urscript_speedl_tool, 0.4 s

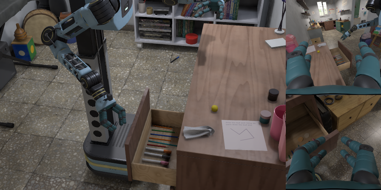R -152 1003 1077, 48 68 -55, -76 1 -65, 34, tips 19 -25 131, 19 25 131, -19 26 131, -19 -25 131. L 288 755 1589, -50 7 -86, -85 13 51, 112, tips 19 66 131, 19 -66 131, -19 -66 131, -19 66 131. Camera 1279, -3 62 79, 100 4 0

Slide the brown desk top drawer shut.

speedl(in_tool([-0.124, -0.012, 0.127, 0.18, 0.07, -0.15]), a=5) # right
rq_move(177) # right
set_thumb([0.000, 0.000, 0.000]) # right
set_index([0.000, 0.000, 0.000]) # right
set_middle([0.000, 0.000, 0.000]) # right
set_ring([0.000, 0.000, 0.000]) # right
speedl(in_tool([0.000, -0.001, 0.003, 0.00, 0.00, 0.00]), a=5) # left
rq_move(0) # left
set_thumb([0.000, 0.000, 0.000]) # left
set_index([0.000, 0.000, 0.000]) # left
set_middle([0.000, 0.000, 0.000]) # left
set_ring([0.000, 0.000, 0.000]) # left
